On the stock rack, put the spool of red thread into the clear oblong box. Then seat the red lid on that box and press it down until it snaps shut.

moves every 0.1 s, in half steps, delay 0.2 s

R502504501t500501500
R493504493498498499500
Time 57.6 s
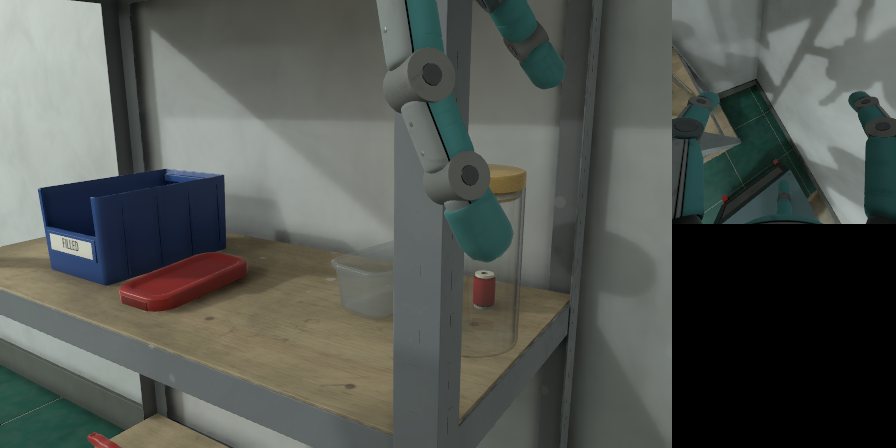C513 R531497320563577503498505400184t500394679i591553679m409553679e449356268

R480506483498496499500i499500500m501500500
R465512466497492498500t500503501i496498502m504498502
R450514452495486497500t500509503i487493505m513493505
R437518443493484496500t500505502i494496503m506496503
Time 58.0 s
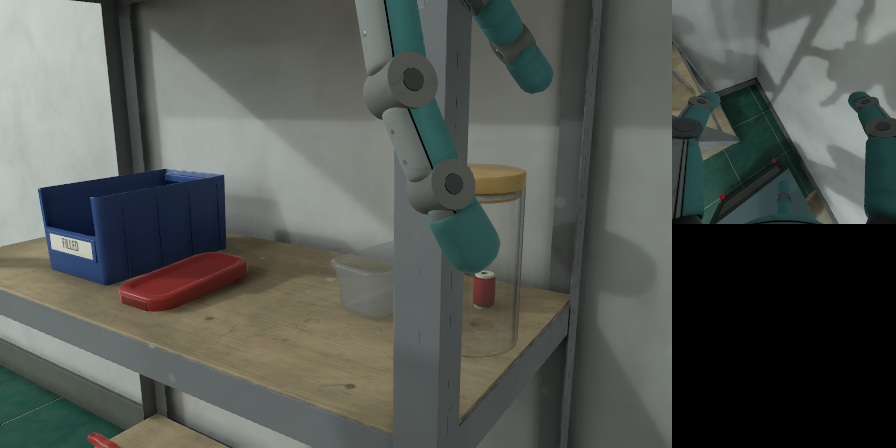C513 R528497317564577503500504400184t500396679i591553679m409553679e447356267

R428520442493482496500t500517504i478487505m522487505
R422526462493480496500t500499497i504502496m496502496e448508443
R424530497494480494500t500496497e457522456
R434530536497482493500t500494497i510506495m490506495e481524488
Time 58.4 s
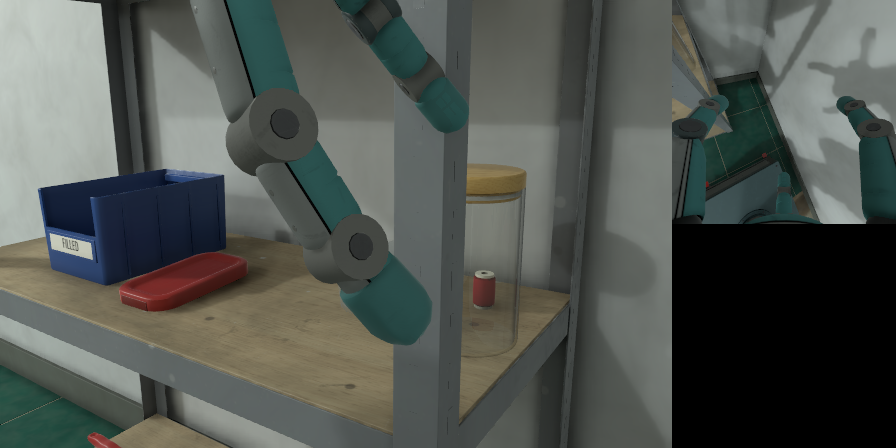C513 R513501305566575508514499401156t500409683i575543685m425543685e439355256

R448530571502484494500t500504500i498499500m502499500
R458528589503486495500t500514502i484491503m516491503
R462526594503486495500t500502499i501500499m499500499
R465526596503486495500t500500499i503501499m497501499
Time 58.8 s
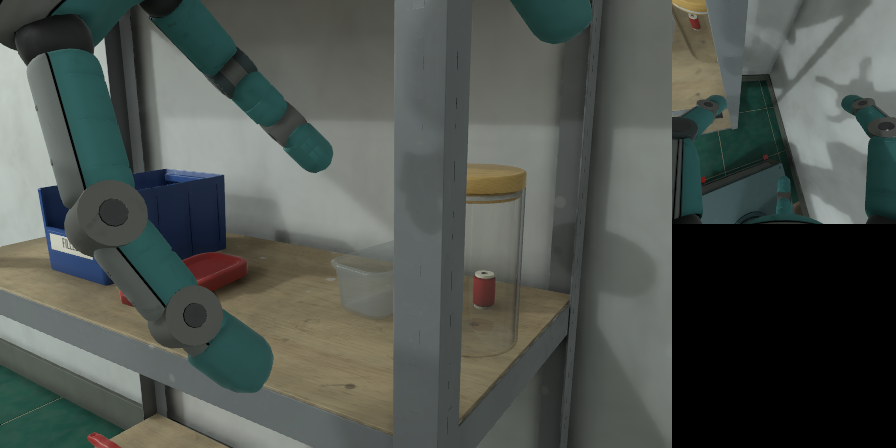C513 R499507315569571516526497404169t500406680i582547680m418547680e436360257

R465526596506486494500t500504500i498499500m502499500
R465526596506486494500t500501500i496498500m504498500
R464526598505486496500t500510501i484491501m516491501
R464526598505486496500t500499499i502501499m498501499
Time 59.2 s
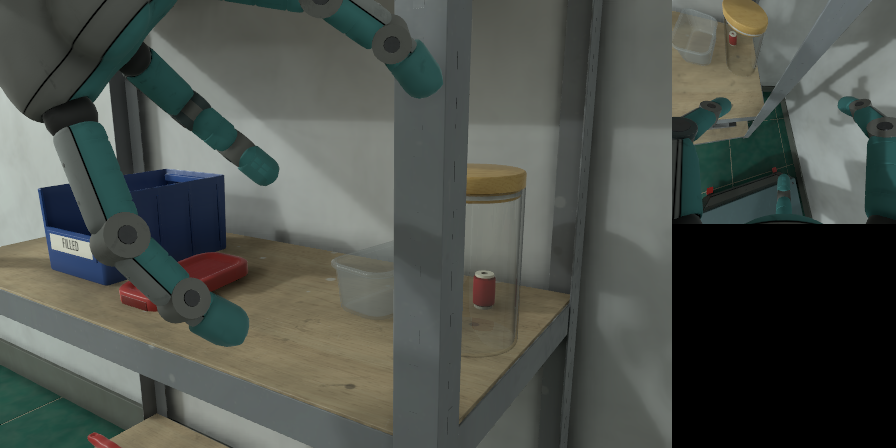C513 R491512336570567525535498406158t500412680i577545681m423545681e438366273

R465526596506486494500t500497499i504503498m496503498
R471526598503486495500
R482526600499484494500t500500499
R506526599495484492500t500504500i498498500m502498500
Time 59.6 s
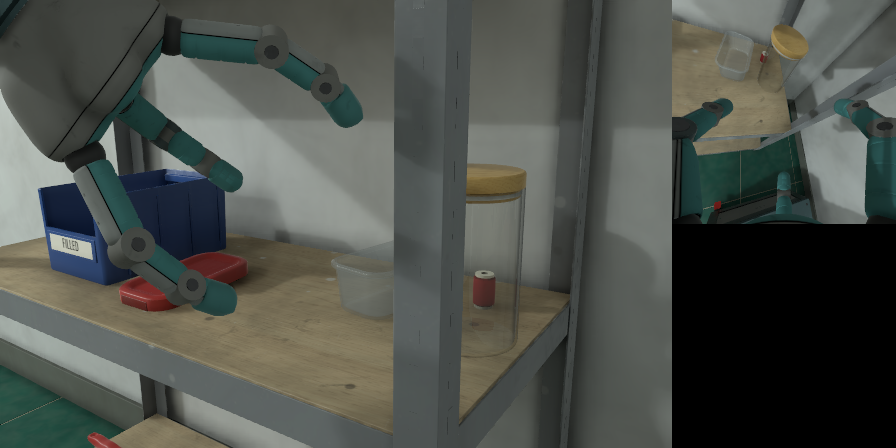C513 R483517358571562533544498410156t500412679i576544680m424544680e436374288

R534524592489484491500t500503500i500499500m500499500
R562520577484484492500t500504500i498498500m502498500
R586516559478486493500t500509501i491495502m509495502
R597512545475488494500t500503501i494497501m506497501
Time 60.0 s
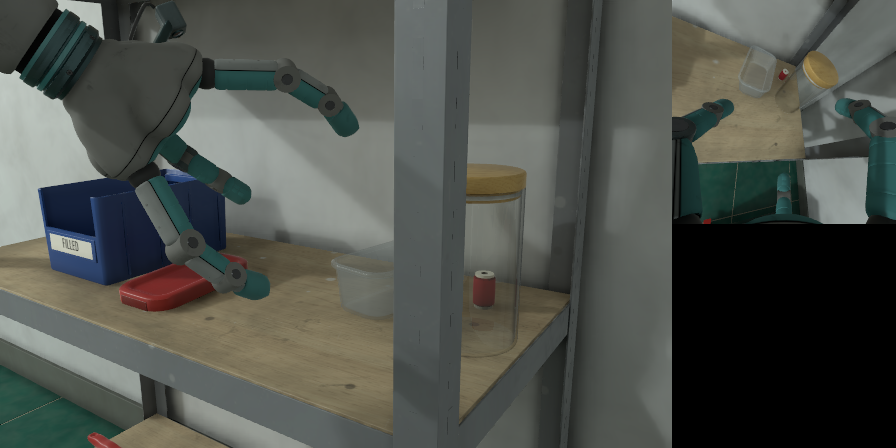C513 R486522379571560537553489416154t500414679i576543679m424543679e437384301

R603508535475490494500t500512501i481489501m519489501
R599506527478490493500t500499500i498499500m502499500
R588506522480492494500t500508499i489494499m511494499
R568506517484494495500t500492499i510506498m490506498
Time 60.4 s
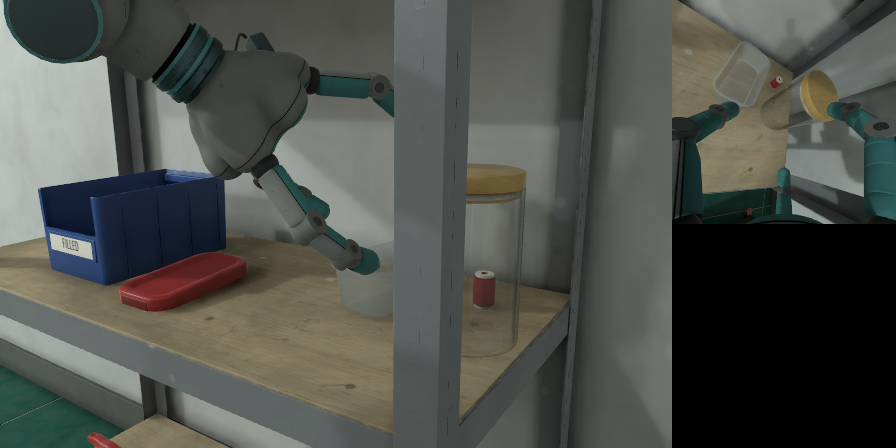C513 R507524388571563532559471424127t500424680i563536681m437536681e447389307

R545504512490496496500
R525504506494498498500
R511502505
Ri502501500m498501500
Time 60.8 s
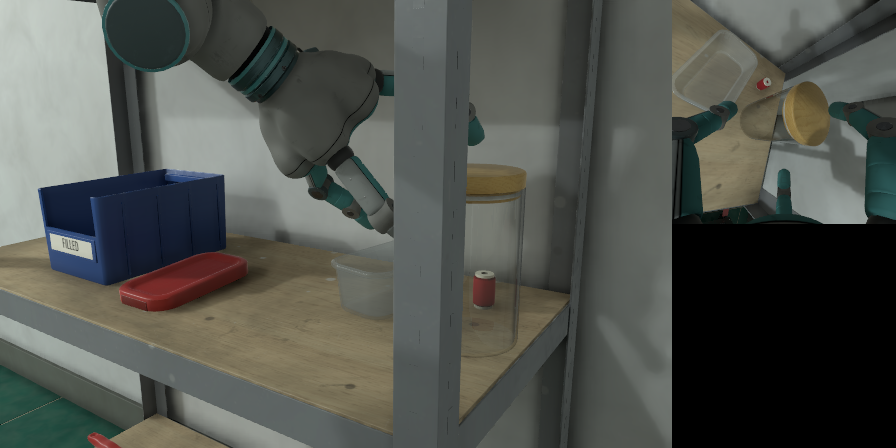C513 R519525390572564528561462431142t500418679i569540679m431540679e454393310

hold
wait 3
R502506501
R503508502
hold
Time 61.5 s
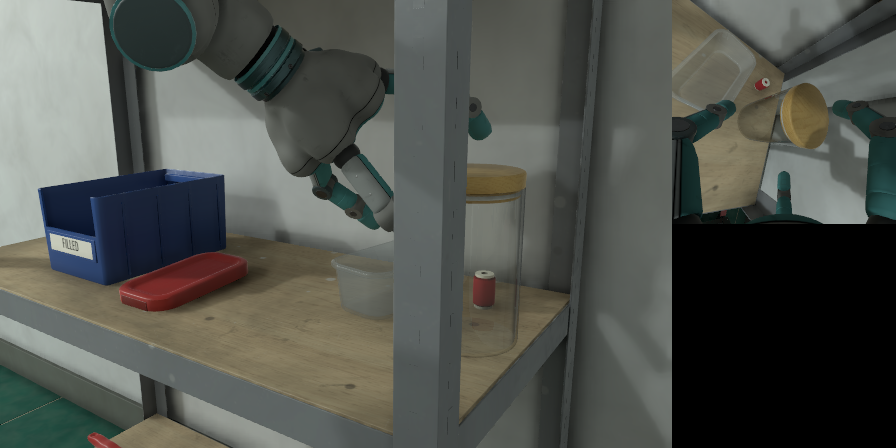C513 R520525391572564528561461431147t500417679i572542679m428542679e454393311

R501504503
hold
R505502503
R519502507
R532502513
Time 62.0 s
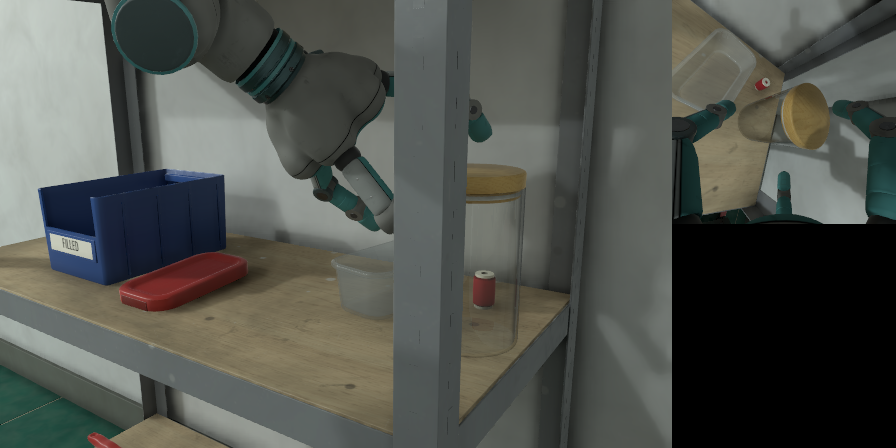C513 R520525391572564528561461431147t500417679i572542679m428542679e454393311

R544502516
R551500520
R551500520
R546502517t500502500i499499500m501499500
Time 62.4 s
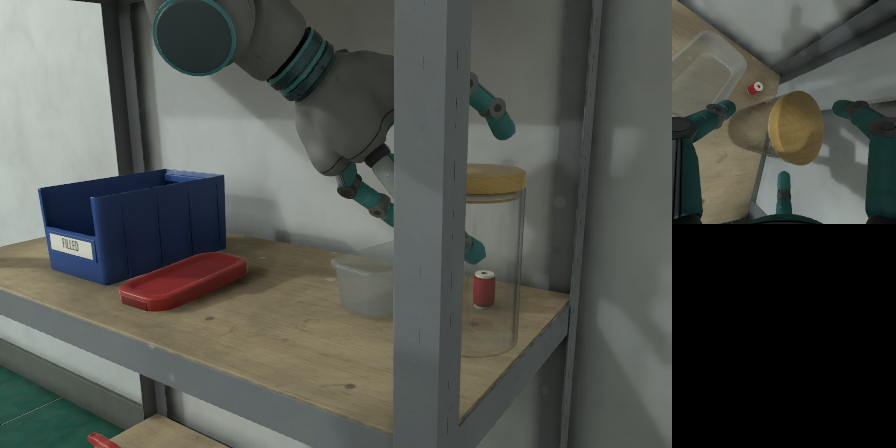C513 R528525393572564527561461431147t500417679i572542679m428542679e457395311

R535502513t500506500i494497501m506497501
R520502510t500501500i499500500m501500500
R508502505t500504500i494497500m506497500
Rt500498500i501501500m498501500
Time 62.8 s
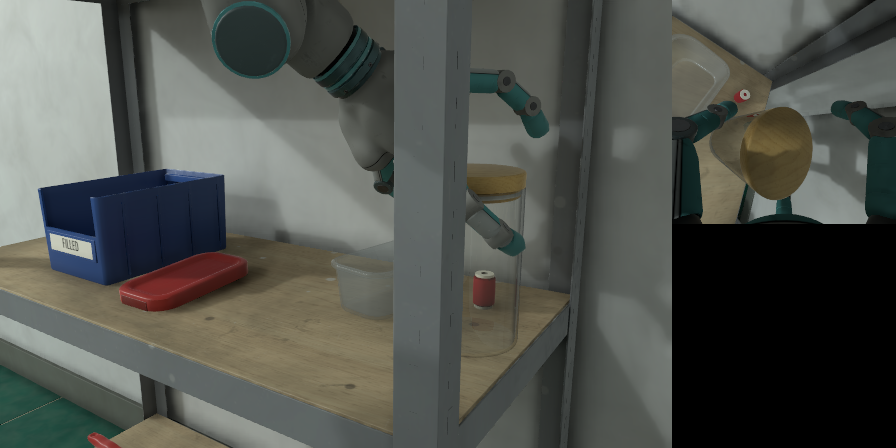C513 R536525396572564527561461431140t500420679i569540679m431540679e462398312

R502504501i500500499m500499500
Rt500501500i497498500m503498500
Rt500507500i490494500m510494500
Rt500504500i496498500m503499500
R501506503t500509500i491495500m508496500
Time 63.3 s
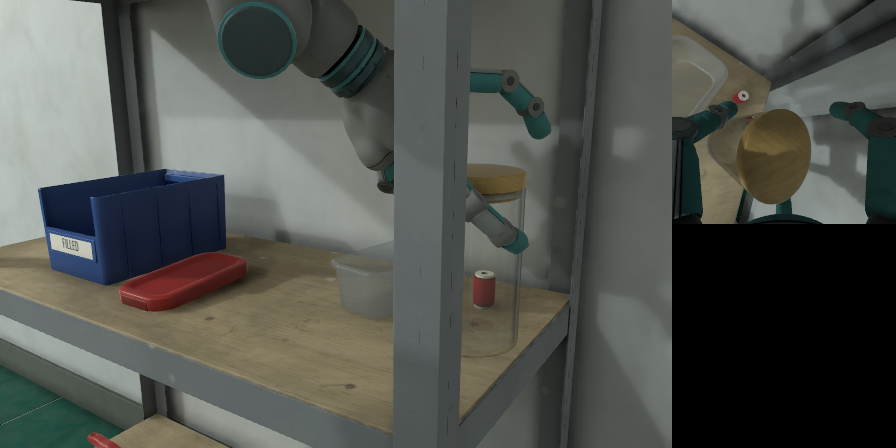C513 R537524397572564528561461431138t500420679i568539679m432539679e462398312

Rt500502500i502501500m499501500
Rt500498500i502501500
Rt500500499i497498500m504497500
R502506501t500503500i499499500m501499500
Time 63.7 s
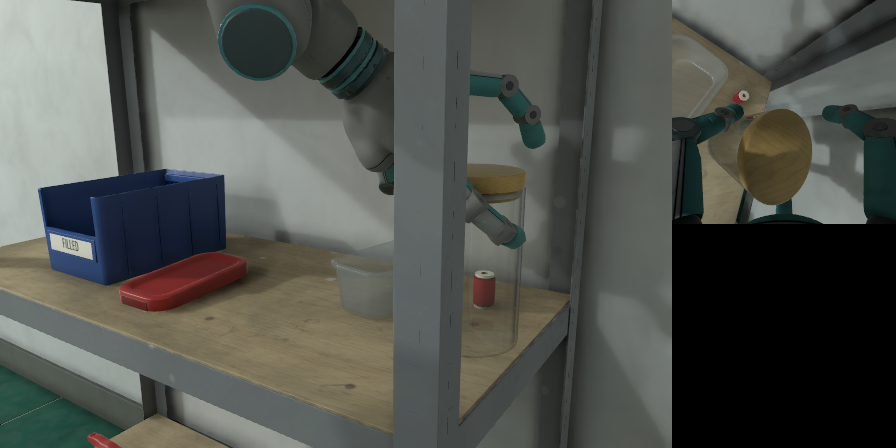C513 R537525397572564528561461431121t500428679i560535679m440535679e462398313

Rt500506500i493496500m507496500
Rt500502500i502501500m498501500
Ri499500500m500500499
R499504502t500501500i501501500
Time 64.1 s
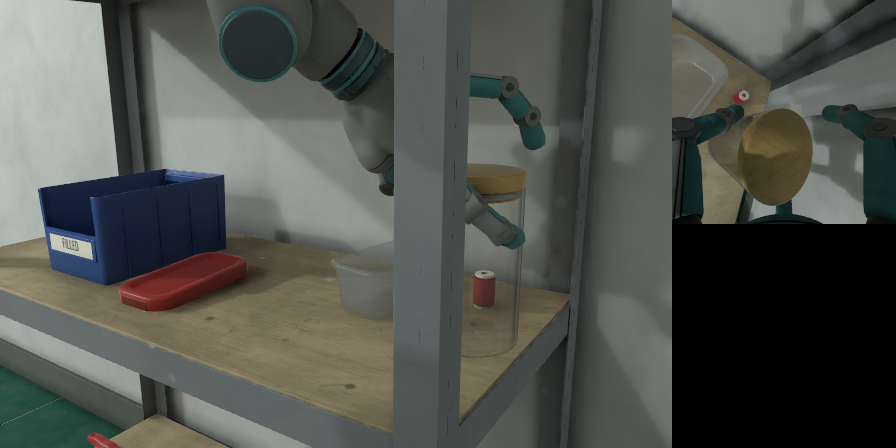C513 R537525397572564528561461431118t500430679i559534679m441534679e462399313

Rt500501500
R499506502t500505500i494496500m506497500
Rt500504500i498498500m502499500
Rt500506500i493496499m508496500
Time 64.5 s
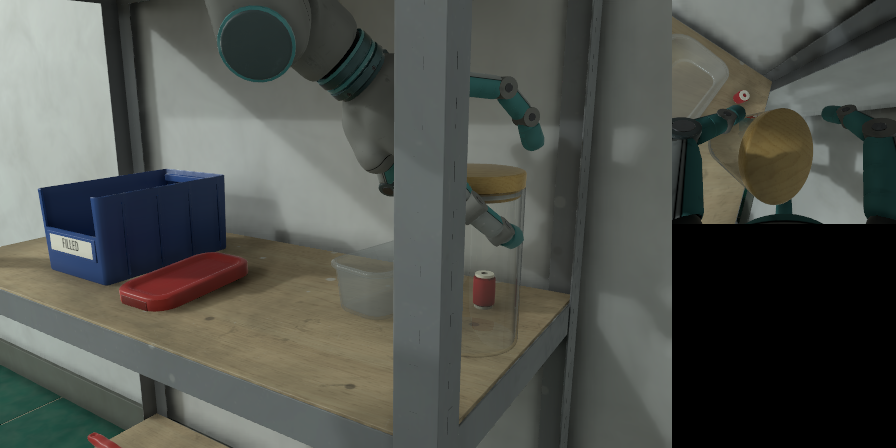C513 R537525397572564528561461431117t500431679i559534679m441534678e462399313

Rt500511499i488493498m514491498
Rt500512499i487492498m515490498
Ri490494499m515490498
R502502501t500508499i498499500m511490498
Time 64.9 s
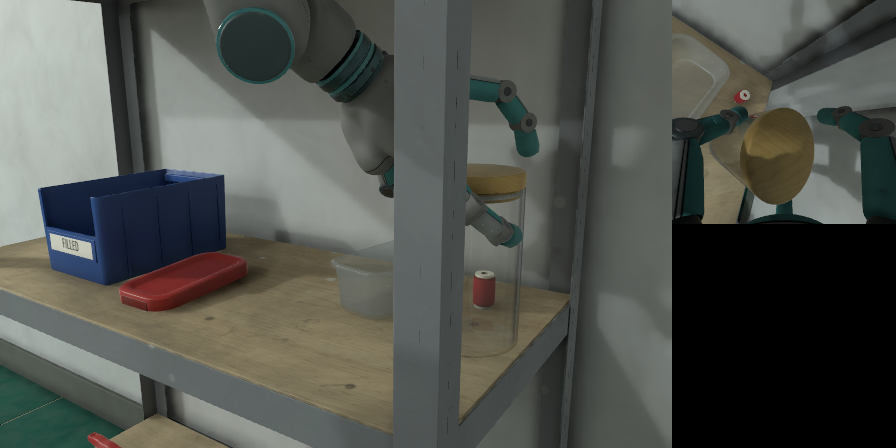C513 R537525397572564528561461431106t500435679i551529678m445533679e462399313

Rt500505499i505503501m506492499
Rt500503499i508505501m503493499
R501504503t500505500i505503501m504493500
R499504502t500511499i496498499m511489498
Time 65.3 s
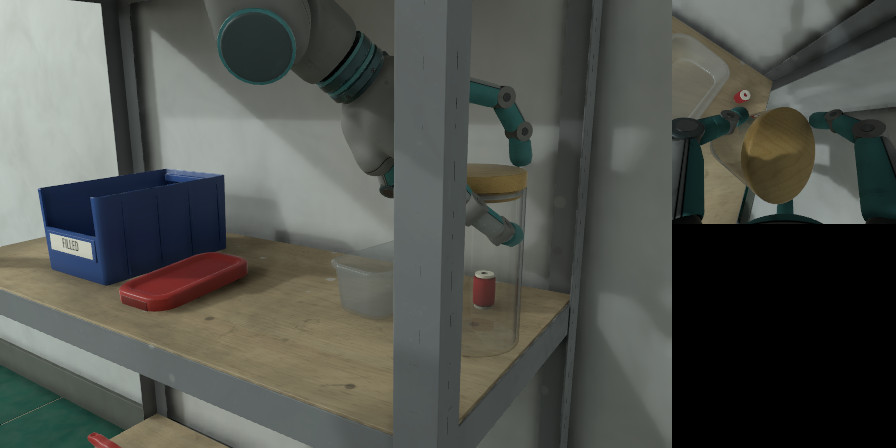C513 R537526396572564528561462431100t500435679i544525678m446534679e462399313

Rt500514499i489494498m517487497
Rt500514498m517486496
Rt500519497i489494497m521483495
Rt500518498i494496499m519483496
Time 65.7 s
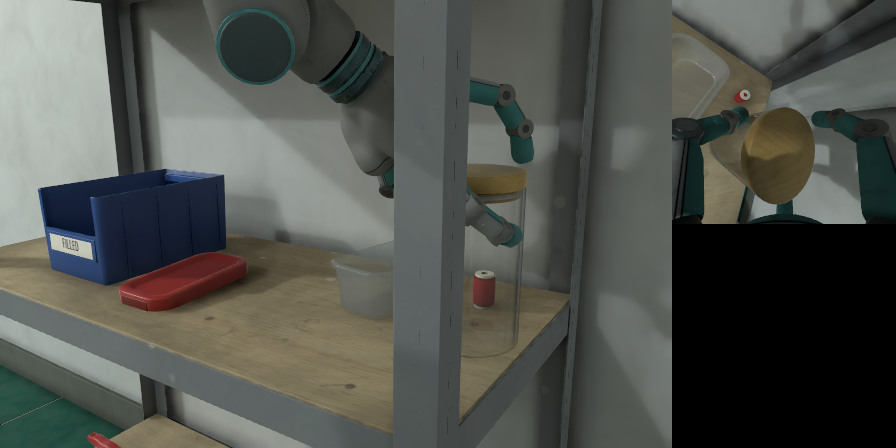C513 R537526396572564528561461431100t500435679i544525677m446533679e462399313

Rt500516498i496498499m516484497
Rt500513498i499499500m514485497
R502504501t500512499i500501500m512486498
R500504500t500510499i502501501m510486498
R497500493i502502500
R491496487t500511499i500501500
R487496483t500512499i498499500m512486498
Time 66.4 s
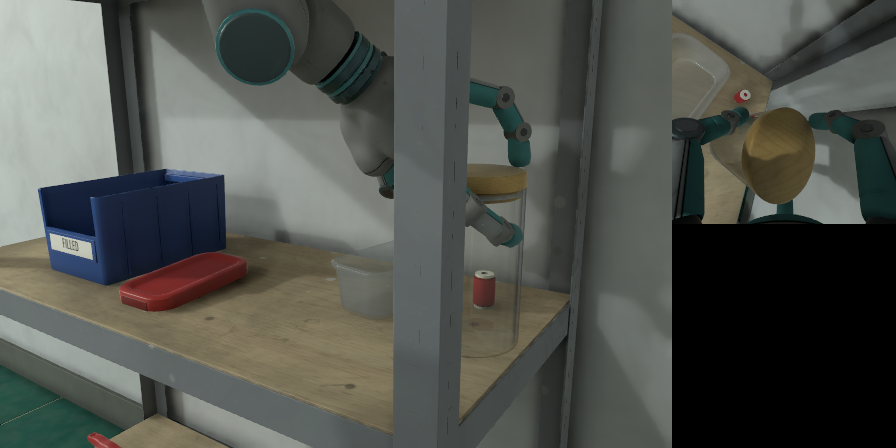C513 R536526396572564528561461431098t500436679i542525677m446534679e462399313

R487498480t500515498i496497499m515484497
R488500478t500516498i494496499m518483496
R488502478m517483496
R489508484t500514498i499499500m515484497
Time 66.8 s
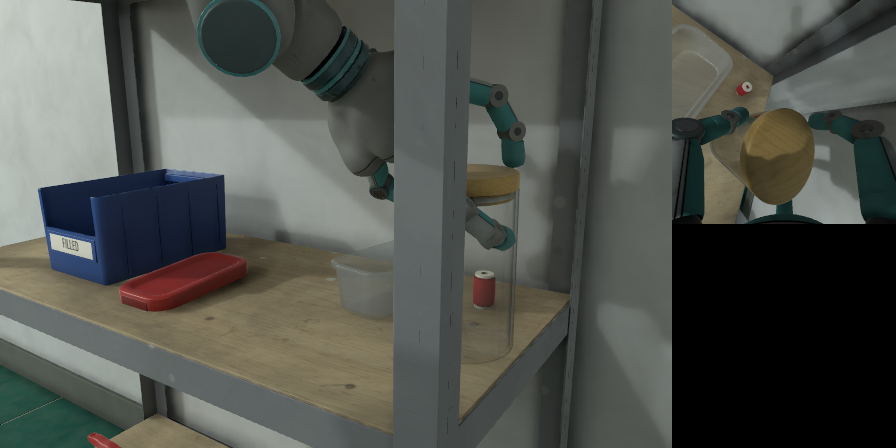C513 R533525392572564528561461431097t500436679i540524677m445533679e461396310

R493512489t500509499i502501500m509490498
Rt500503500i501501500m502496500
Rt500498500i501501500m498500500
R499512497t500496500i503502500m496501500
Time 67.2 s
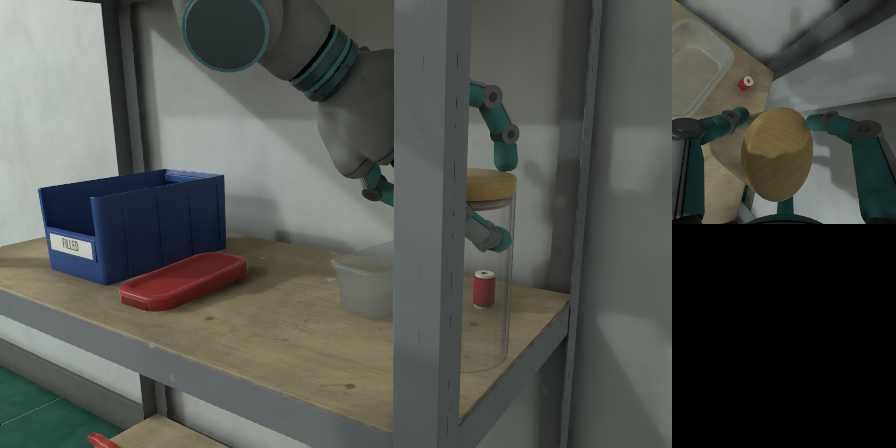C513 R531525389572563528561462431095t500436679i539523677m447534679e461394309

Rt500495500i506503500m494501500
Rt500482500i528516502m484507500
Rt500479499i535520501m486506500
Rt500490500i524514501m491504500
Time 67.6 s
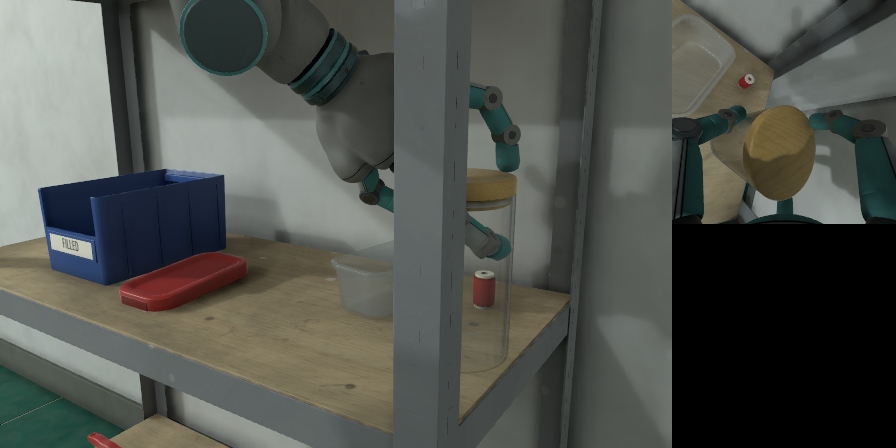C513 R531526388572564528561461431106t500430679i544526677m442536679e461395309

Rt500502500i507504500
hold
hold
Ri499499500
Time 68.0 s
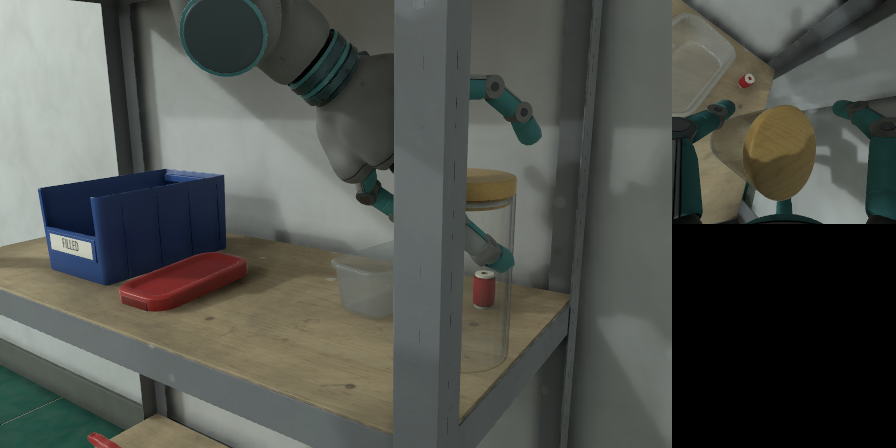C513 R531526388572564528561461431144t500418679i572542679m430541679e461395309

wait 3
R498502503500506500500
R492502505500514500500
R485502505500520500500
R481500504500526500500
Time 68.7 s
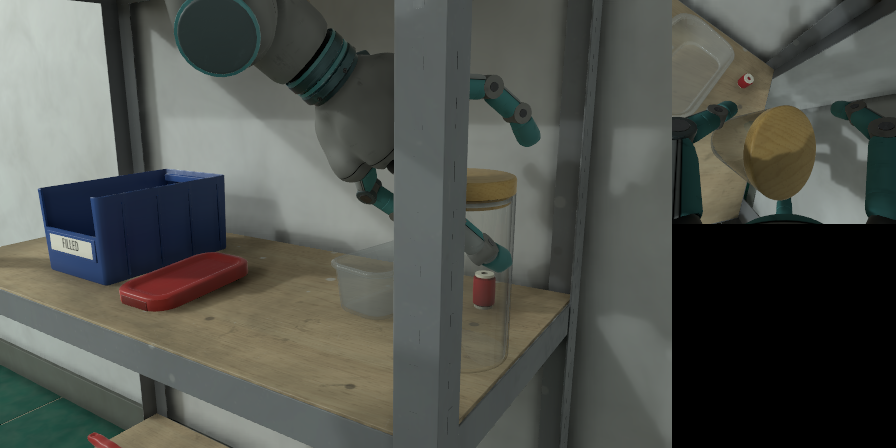C513 R531526388573564525559461429142t500419679i570541679m430541679e460395309

R474500507500532500500
R467502507500530500500
R449504510499514502500t500504500i494497500m505496500
R431504515498494503500t500502500i498499500m502499500
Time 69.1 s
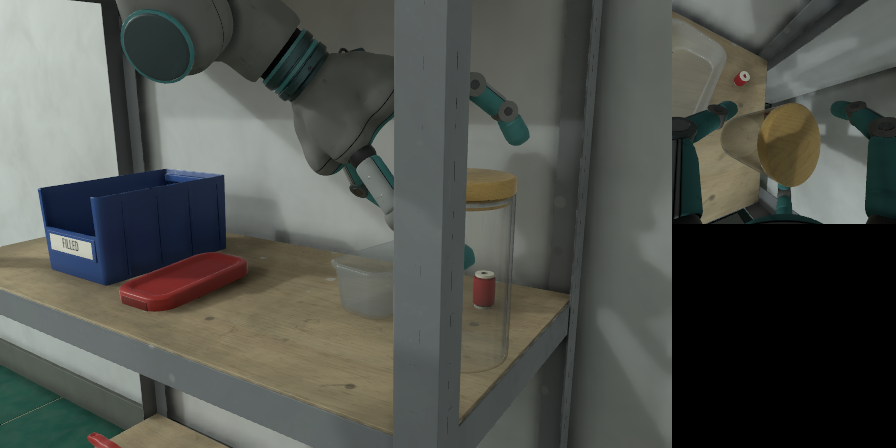C513 R526525389576564511543462418142t500419679i570541679m430541679e454397316

R425504521500478504500t500505500i495497500m505497500
R426510527501468506500t500501500i501500500m499500500
R443514537500464504500t500502500i495497500m505497500
R463518547498464503500t500498500i500500499m500500499e502498482
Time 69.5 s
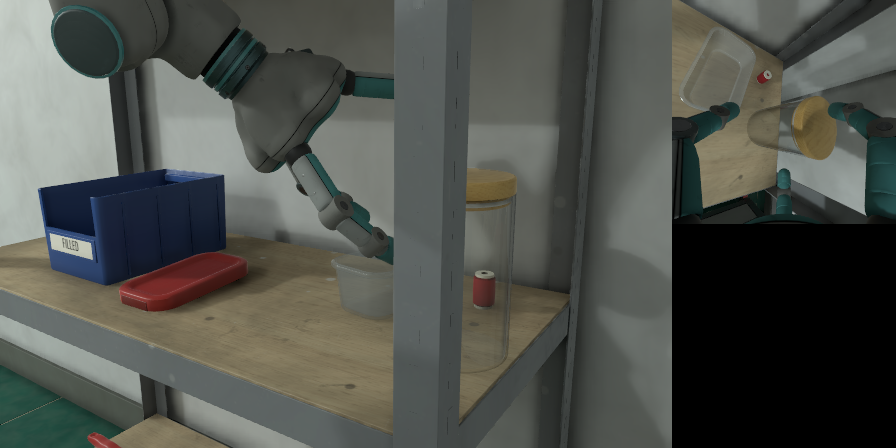C513 R511525392574566516550463422133t500423679i566538679m434538679e447395317

R488524561498464503500t500499500i501501500m499500500
R505526570499464502500t500501500i502501500m498501500
R515526566500466500500
R516524557500470500500t500501500
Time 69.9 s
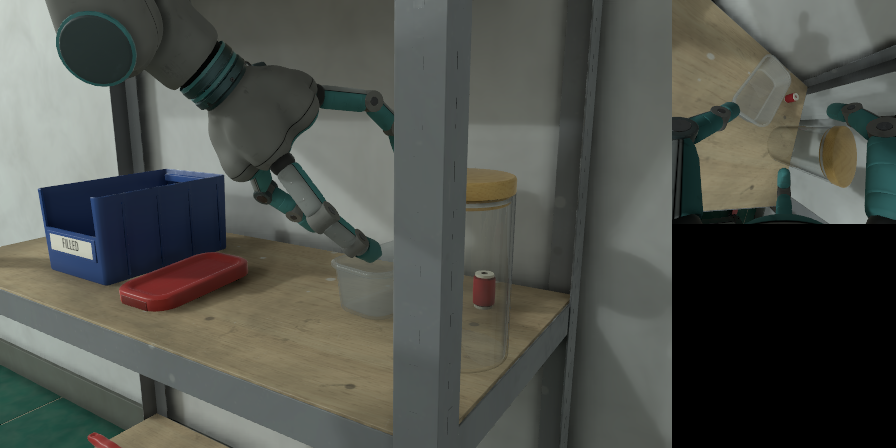C513 R504529404566567534570463438133t500422679i566538679m434538679e447396315

R514518542502478501500
R509512527502486501500
R506508513
hold
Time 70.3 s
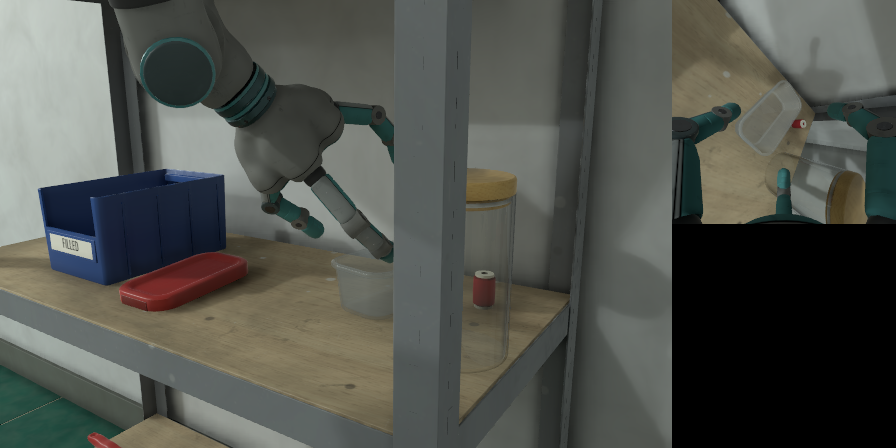C513 R506533415559567545579462452133t500424679i566538679m434538679e453402317

hold
hold
R514514511
R525526521
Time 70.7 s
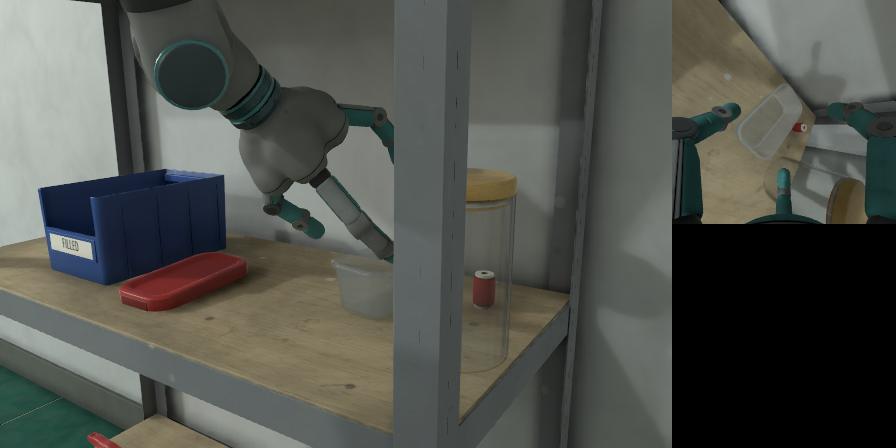C513 R506533416558567547580463454133t500424679i566538679m434538679e454403317

R532536525
R536538530
R537542531
R536540532i499500500m501500500
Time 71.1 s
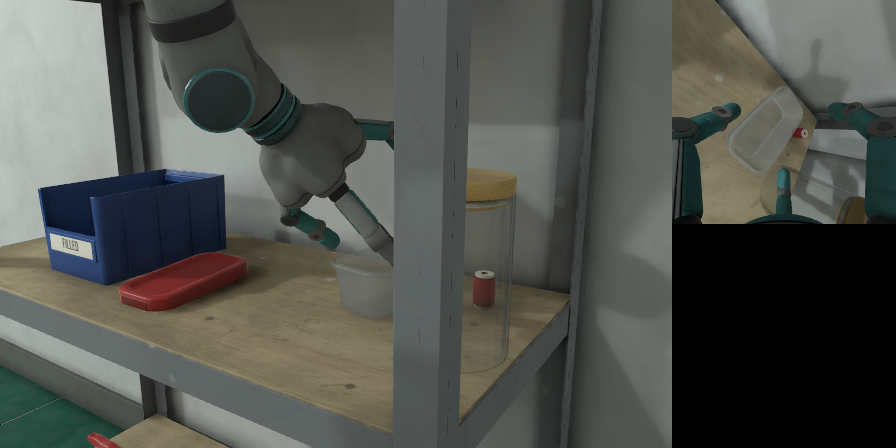C513 R512538420558567546580463453133t500424679i566538679m434538679e456409319

R531534526t500504500i495497500m505497500
R522526518i496498500m504498500
R511516512i496498500m504498500
R506512506t500502500i497498500m503499500
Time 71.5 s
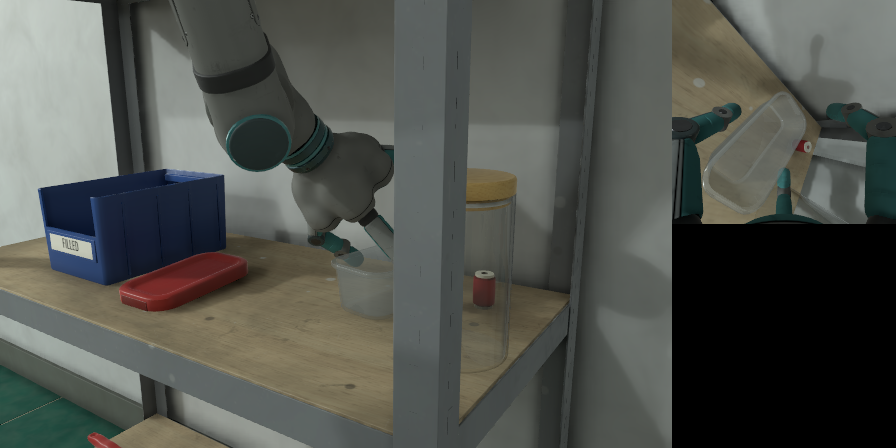C513 R519546426558567546580463453128t500426679i564537679m436537679e460420323

R502508504t500502500m502499500
Rt500502500i496498500m504498500
R499506502t500504500m503498500
Rt500504500i496498500m504497500
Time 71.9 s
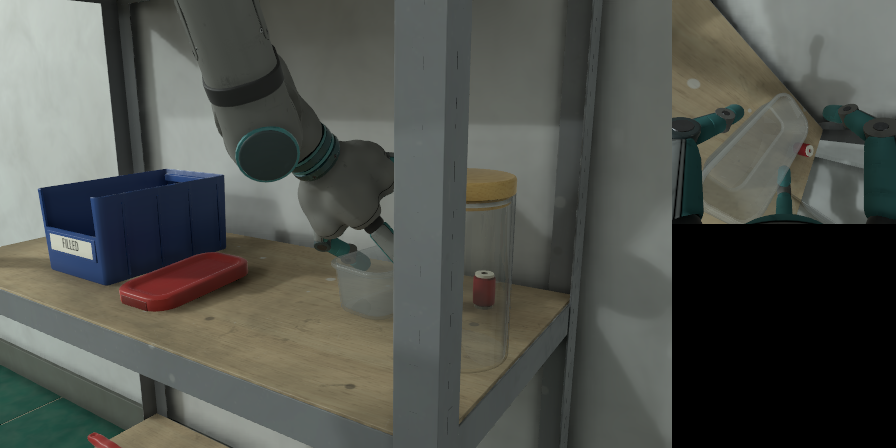C513 R520548427558567547580463454121t500429679i560535679m440535679e461423323

R499508502t500504500i497498500m503498500
Rt500505500i496497500m504497500
R500506500t500505500i496498500m504498500
R500506500t500505500i496498500m504498500
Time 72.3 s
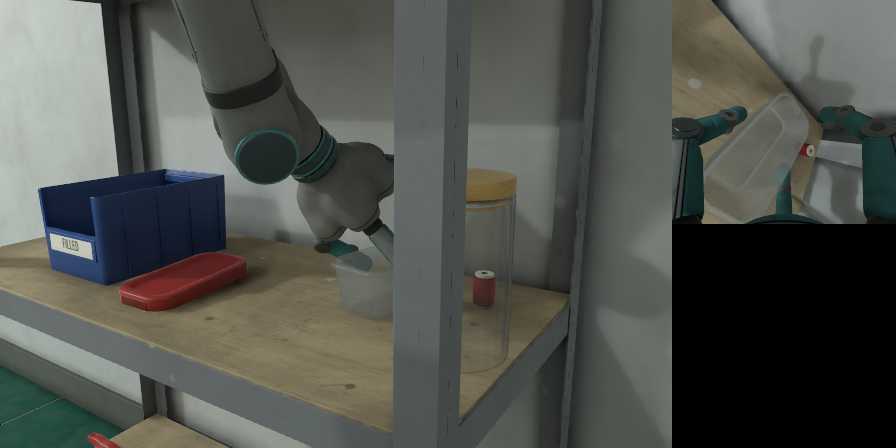C513 R520548426558567547580463454111t500434679i556533679m444533679e461423323

Rt500505500i496498500m504498500
R499506502t500502500
R499506502t500506499i492495499m508495499
R498508499t500505500i496497500m504497500
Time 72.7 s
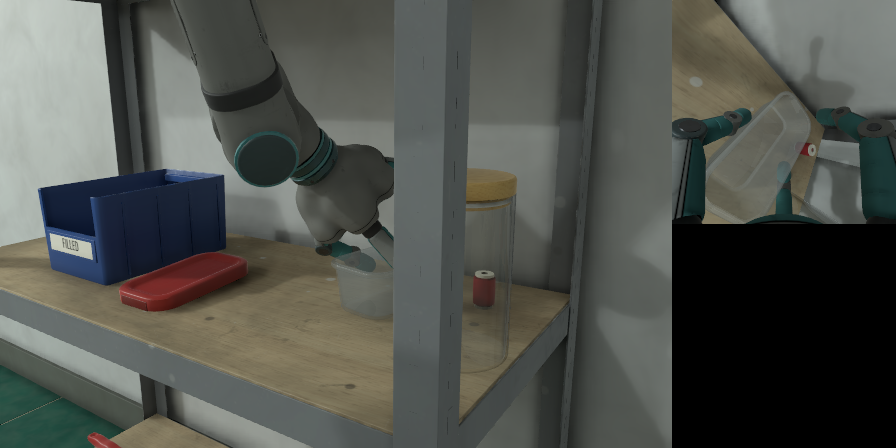C513 R519549426558567547580463454100t500440679i552530679m448530679e461423323

Rt500505500i496498500m504498500
R499506502t500501500m502499500
Rt500504499i494496499m507495499
R500506500t500508498i489494497m512492497
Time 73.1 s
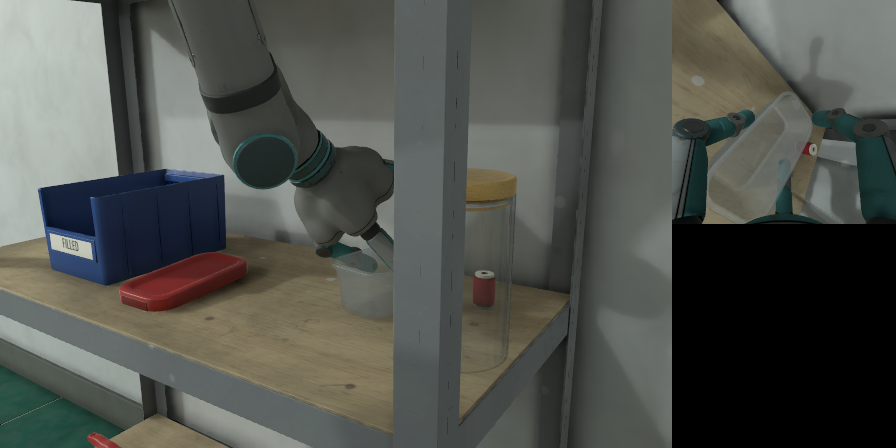C513 R519549426558567547580463454090t500444679i546527679m453528679e461423323

R500506500t500510498i489493497m512491497
Rt500512498i490494498m513490497
Rt500512498m512488497
hold
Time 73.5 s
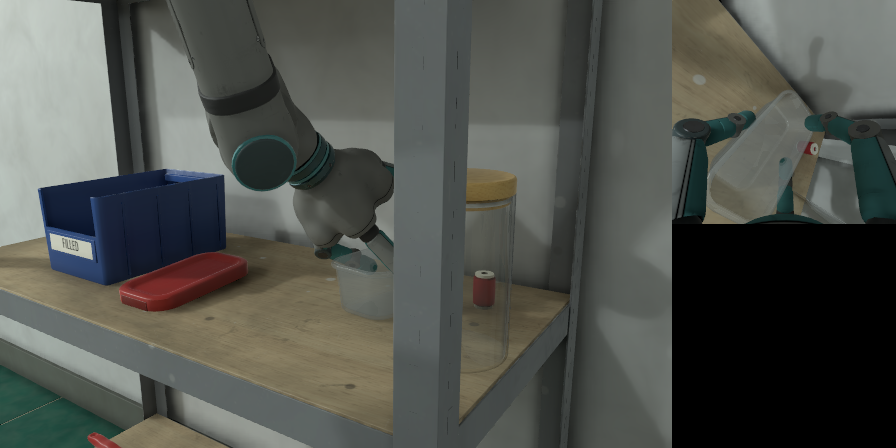C513 R519550426558567547580463454078t500446678i536520676m457528678e461423323

Ri499500500m510486497
Rt500509499i502501501m508487497
R501502503t500508499i504502501m506488498
R496492500t500507499i505503501m505489498
R488482493500498500500t500507499i504503501m504490498
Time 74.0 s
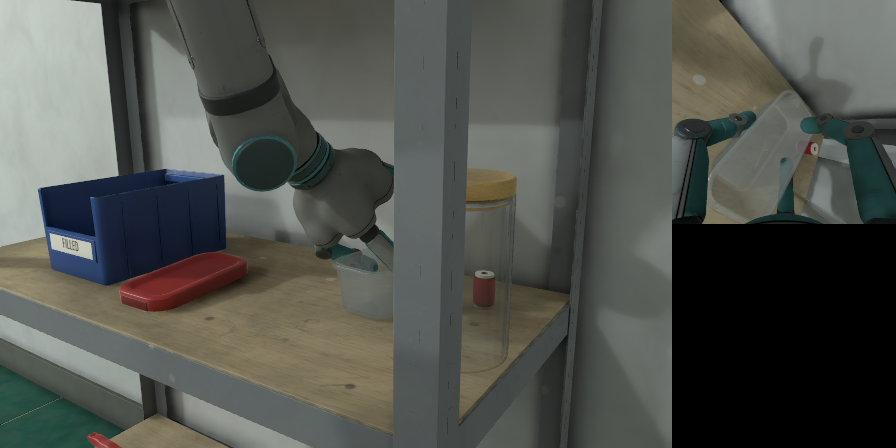C513 R519550426558567547580463454075t500446679i532518676m457529679e461424323

R466484479500494500500m505490498
R444496462499492502500t500510498i498499500m509488497
R431504452499492502500t500512497i495497498m512487496
R430504451500492500500
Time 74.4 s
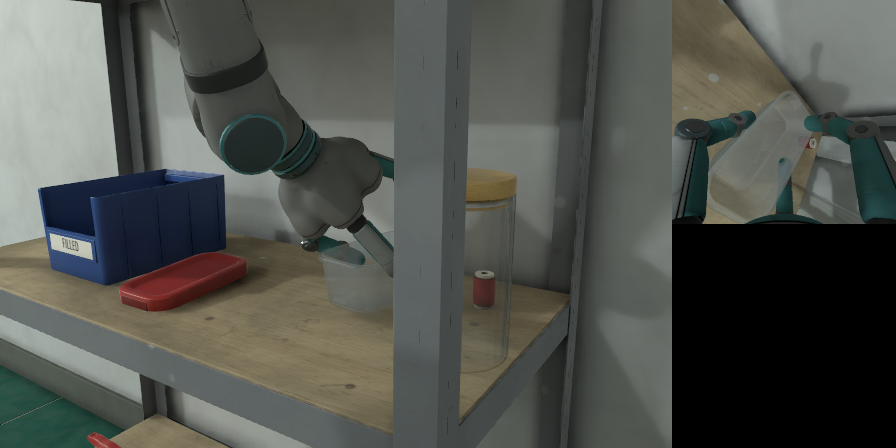C513 R513546422556567548582463456080t500446679i537521677m455527679e459418321

R432506447498492499500
R436504448498492499500t500510498m511487496
R446508454500492500500i501500501m510487497
R459512464i502501501m509487497
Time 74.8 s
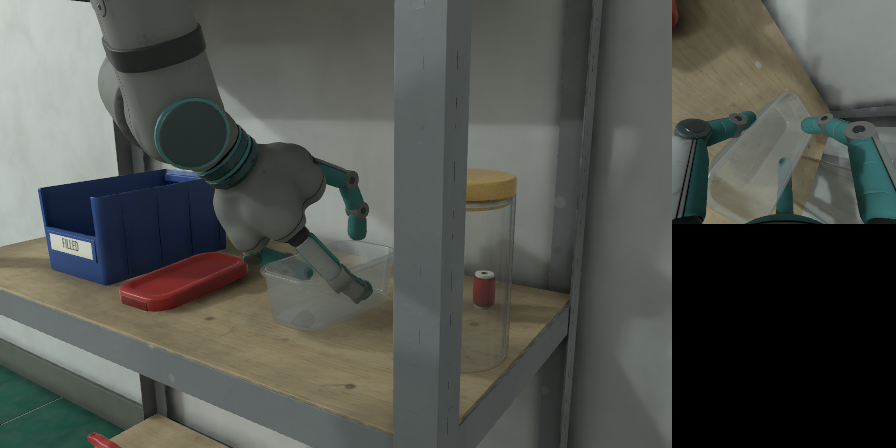C513 R497546410553567552584463461075t500446679i532519675m456528679e454410317

R477520481499498502500t500509498m509488497
R493522496t500507499m507491498
R500518500t500502500i499500500m502497500
Rt500499500i500500499m499500500
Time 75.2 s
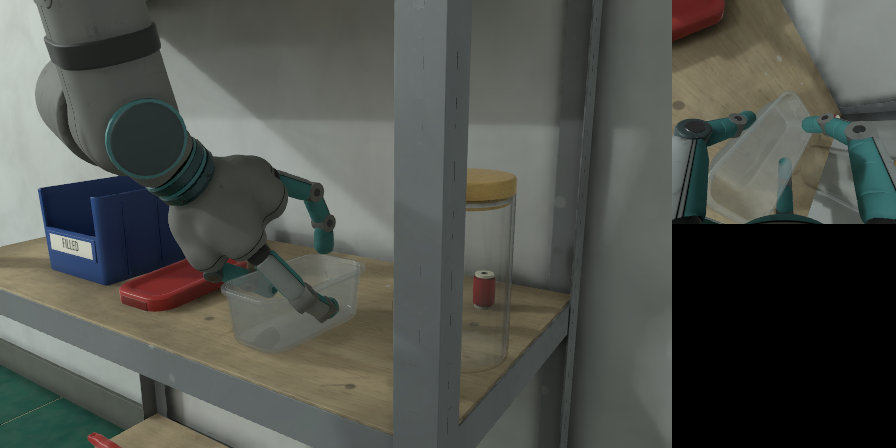C513 R489549404551567554586463464077t500446679i533519676m456528679e452408314

Rt500497500i502501500m497501500
Rt500495500i505502500m495502500
Rt500483500i522513503m485507500
Rt500484500i525515503m484507500
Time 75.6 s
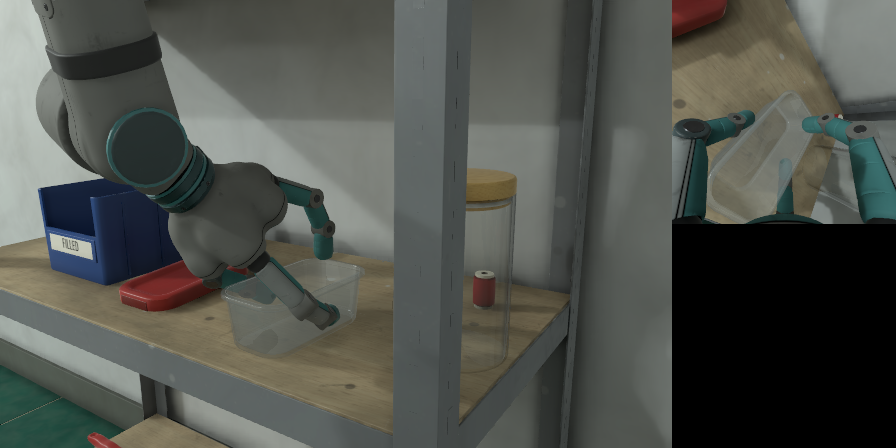C513 R489550403551567553586463464080t500444679i534520676m454529679e452409315

Rt500490500i521512502m489505500
hold
hold
Ri502501500
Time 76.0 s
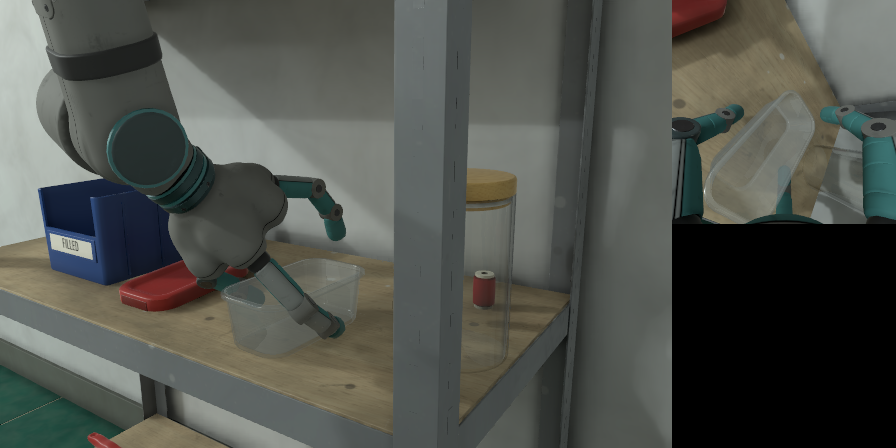C513 R489550403551567553586463464121t500428679i559534679m439536679e452409315

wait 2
R504486505
R507468507
R512450515500502500500
R514444519501506498500i499500500
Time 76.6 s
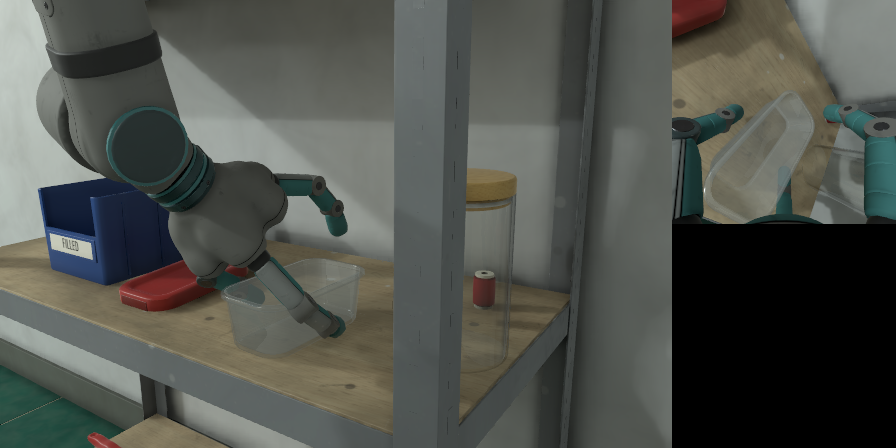C513 R489549404551567553586463464123t500428679i561535679m438536679e452408314

R520452529506516499500t500504500i495497500m504497500
R522474536507526500500i497498500m503498500
R524488544508532498500i497498500
R525496547509534496500t500507499i492495499m508495499
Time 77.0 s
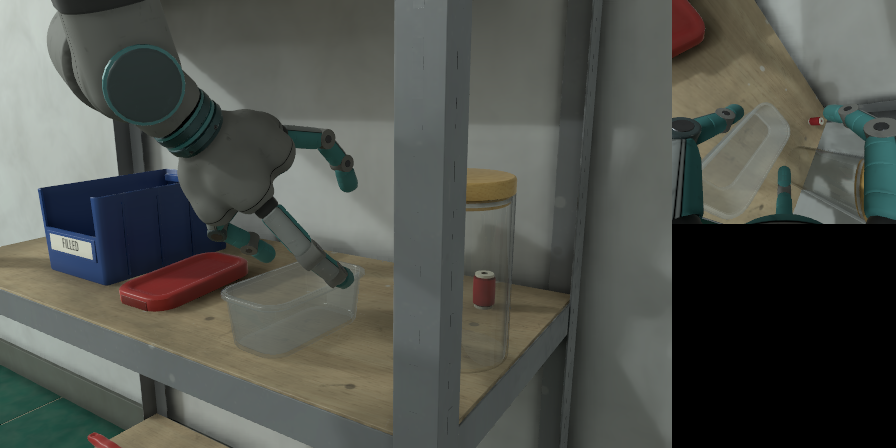C513 R493537408555566552583464458121t500429679i560535679m439536679e450401313

R525500547511534498500t500501500i498499500m501499500
R525502547511536498500t500505499i493496499m506496499
R526502545511536498500t500502500i501501500m500499500
R523500546511534498500t500504500i499499500m503498500
